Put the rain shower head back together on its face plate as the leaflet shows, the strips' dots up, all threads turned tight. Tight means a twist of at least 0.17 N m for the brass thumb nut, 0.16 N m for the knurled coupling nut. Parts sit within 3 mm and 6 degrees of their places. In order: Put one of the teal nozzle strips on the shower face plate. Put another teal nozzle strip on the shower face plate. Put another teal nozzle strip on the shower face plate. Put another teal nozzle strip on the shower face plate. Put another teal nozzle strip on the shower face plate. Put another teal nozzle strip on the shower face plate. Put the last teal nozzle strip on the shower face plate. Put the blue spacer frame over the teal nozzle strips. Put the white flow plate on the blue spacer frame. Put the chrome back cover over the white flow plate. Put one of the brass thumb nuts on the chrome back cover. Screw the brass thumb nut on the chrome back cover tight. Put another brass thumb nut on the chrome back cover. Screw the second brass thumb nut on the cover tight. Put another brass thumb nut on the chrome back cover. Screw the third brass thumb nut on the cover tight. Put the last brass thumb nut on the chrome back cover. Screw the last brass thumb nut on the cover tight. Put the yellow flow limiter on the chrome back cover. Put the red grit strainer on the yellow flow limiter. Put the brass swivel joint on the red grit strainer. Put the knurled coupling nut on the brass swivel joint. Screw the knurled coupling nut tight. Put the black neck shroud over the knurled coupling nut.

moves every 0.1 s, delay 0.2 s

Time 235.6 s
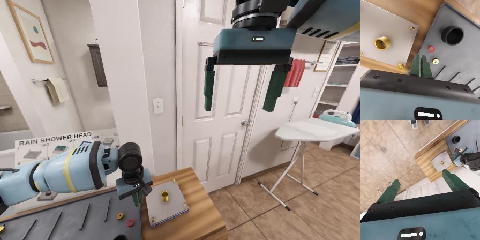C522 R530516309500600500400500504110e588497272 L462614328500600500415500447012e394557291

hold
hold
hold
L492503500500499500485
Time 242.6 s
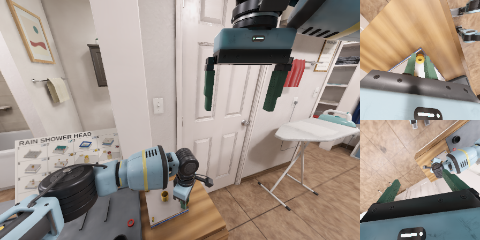C522 R530516309500600500400500504110e588497272 L507623333500600500454500411022e435564302

hold
hold
L500501500500524500500e502496501
L500501500500548500500
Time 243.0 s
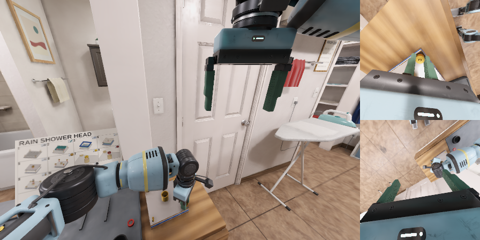C522 R530516309500600500400500504110e588497272 L507624333500600500454500411021e436564302

L500501500500557500500
L500501500500557501500
L500501500500558501500e501496501
L500501500500558500500
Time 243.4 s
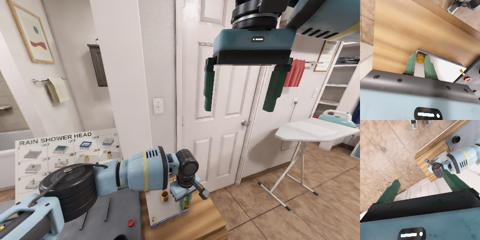C522 R530516309500600500400500504110e588497273 L507624333500600500409500459021e436563302

L500501500500558500500
L500501500500557500500e501497500
L500501500500557500500
L500501500500558501500
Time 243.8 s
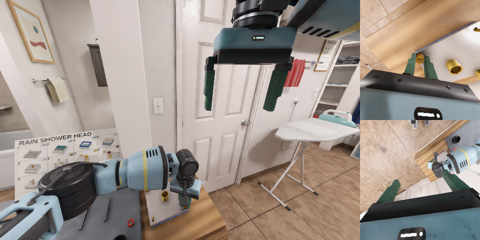C522 R530516309500600500400500504110e588497272 L507624333500600500410500543021e435562302

L500501500500558501500e502497501
L500501500500558500500
L500501500500558500500
L500501500500557501500e501498500
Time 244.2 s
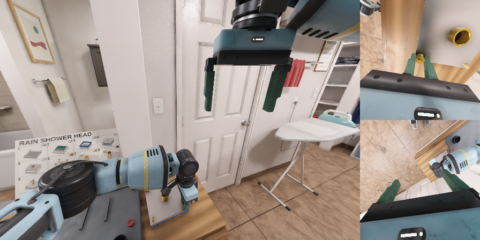C522 R530516309500600500400500504110e588497273 L507624333500600500464500593021e436561302

L500501500500557501500
L500501500500558500500
L500501500500558500500e500498500
L500501500500558500500
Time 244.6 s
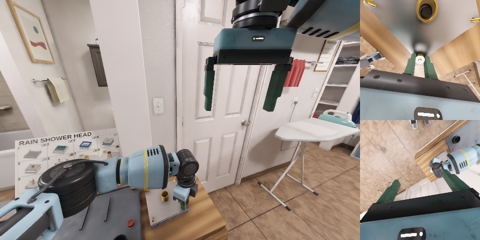C522 R530516309500600500400500504110e588497272 L507624333500600500557500582021e436560302

L500501500500558500500
L500501500500557500500e502498501
L500501500500557500500
L500501500500558500500
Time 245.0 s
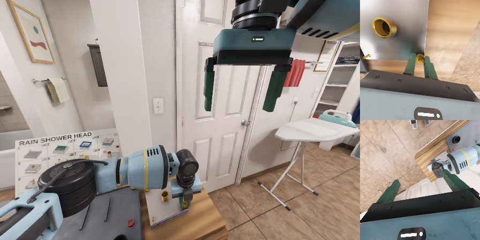C522 R530516309500600500400500504110e588497273 L507624333500600500600500510021e436560302

L500501500500558501500e501499500
L500501500500554501510
L500501500500533500509
L500501500500512500500
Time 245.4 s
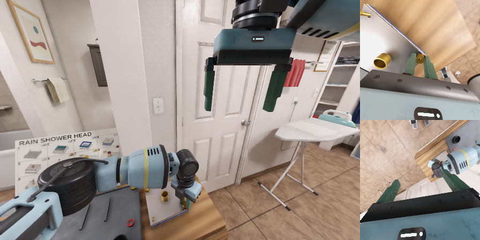C522 R530516309500600500400500504110e588497273 L507624333500600500572500431021e436559303

hold
L500500500500496500500
L500500500500475500500e500498500
L500500500500453500500
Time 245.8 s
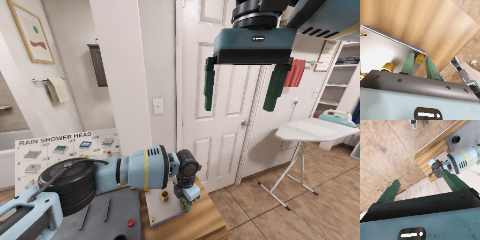C522 R530516309500600500400500504110e588497272 L507624333500600500558500418030e436559302

L500499500500443500500
L500500500500442500500e500500500
L500500500500441500500
L500500500500441500500
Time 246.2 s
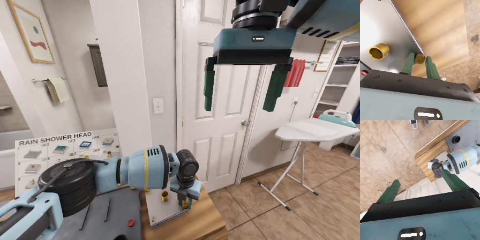C522 R530516309500600500400500504110e588497272 L507624333500600500596500473030e436560302

L500501500500441500500e500501500
L500500500500442500500
L500499500500442500500
L500500500500441500500e500501500
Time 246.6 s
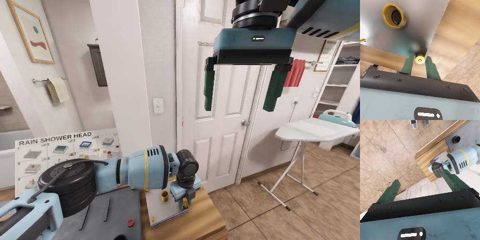C522 R530516309500600500400500504110e588497272 L507624333500600500582500558030e436560302

L500501500500441500500
L500500500500441500500
L500500500500441500500e500501500
L500500500500442500500
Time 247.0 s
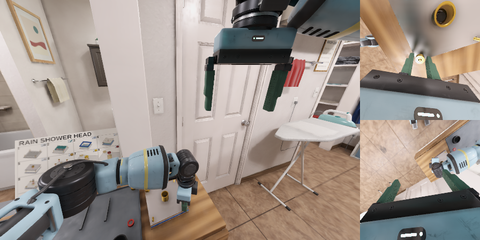C522 R530516309500600500400500504110e588497272 L507624333500600500508500600030e436560302

L500500500500442500500
L500500500500441500500e500501500
L500501500500441500500
L500500500500442500500
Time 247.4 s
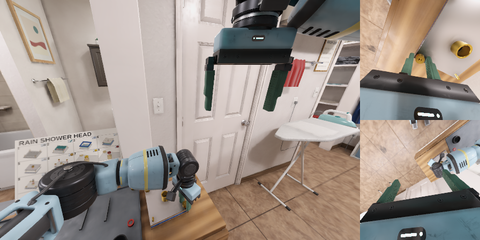C522 R530516309500600500400500504110e588497272 L507624333500600500428500569030e436562302

L500500500500442500500e500502499
L500500500500441500500
L500500500500441500500e499501499
L500501500500441500500
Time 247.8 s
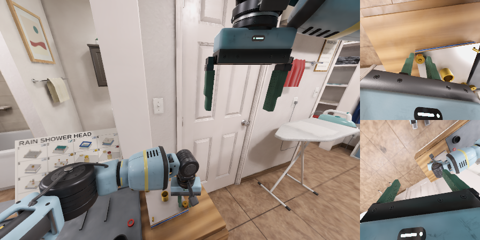C522 R530516309500600500400500504110e588497272 L507624333500600500401500489030e436563302

L500500500501441500500
L500500499500446500500e499502500
L500500500500466500500
hold
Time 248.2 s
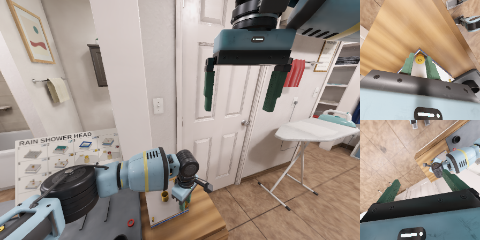C522 R530516309500600500400500504110e588497272 L507625333500600500445500416030e436564302

L500500500
hold
L500500500500500500470
hold
hold
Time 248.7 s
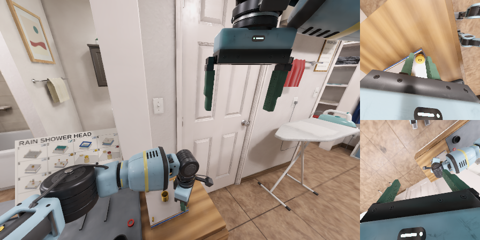C522 R530516309500600500400500504110e588497272 L507624333500600500463500407030e436564302

hold
L500500500500504500500
L500500500500524500500
L500500500500547500500
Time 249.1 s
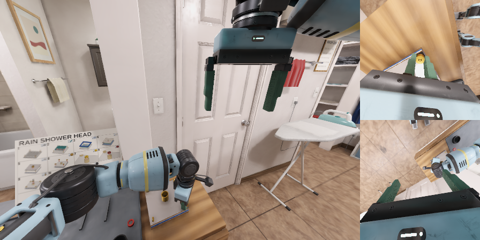C522 R530516309500600500400500504110e588497272 L507624333500600500463500407020e436564302

L500500500500557500500e499496500
L500500500500558500500
L500500500500558500500
L500500500500559500500e500496501
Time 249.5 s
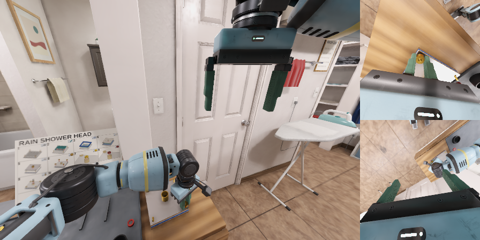C522 R530516309500600500400500504110e588497272 L507624333500600500418500442020e436563302

L500500500500559500500
L500500500500559500500
L500500500500559500500e500497500
L499500500500558500500
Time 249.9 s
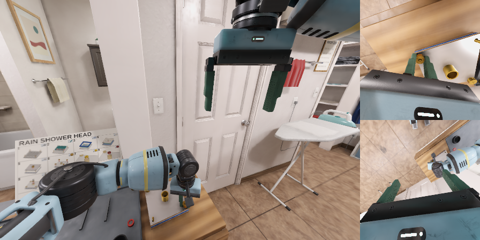C522 R530516309500600500400500504110e588497272 L507624333500600500403500526020e436562302

L499500500500558501500
L499500500500559501500e501497501
L499500500500559501500
L499500500500559501500
